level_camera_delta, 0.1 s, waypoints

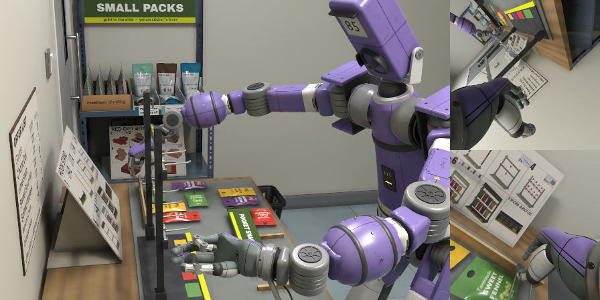R -270 683 1788, -5 100 -1, -98 -5 -19, 12, tips 15 28 125, 15 66 126, 6 44 74, -10 40 66. L -65 505 900, -93 -11 -34, 36 -11 -93, 40, tips 15 -19 125, 24 -74 125, 7 -74 125, -10 -40 66. Base. Camera 757, 1 31 95, 100 -2 0

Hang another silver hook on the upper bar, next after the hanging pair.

R499512500t500499500i500500500m500500499r500501499 L499500500500501499501t499500500i500500500m500500500r500500500 B500500500
